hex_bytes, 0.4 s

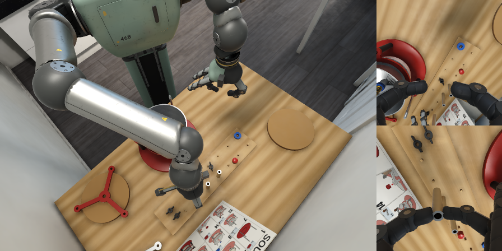R -40 723 117, 0 100 0, -38 1 92, 9, tips 0 -16 129, 23 83 143, 0 11 131, -23 79 145. L 68 591 394, 0 100 -1, 93 0 -36, 28, tips 0 23 129, 23 -102 129, 0 -22 130, -23 -102 129. Base. Camera 873, -6 90 43, 100 7 0

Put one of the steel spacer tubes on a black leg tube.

91CA684B77E88037FFFFF8008008008008008008008008008008008007FE7FB7FE800800800C75800800800800800800800800800800800800800800800
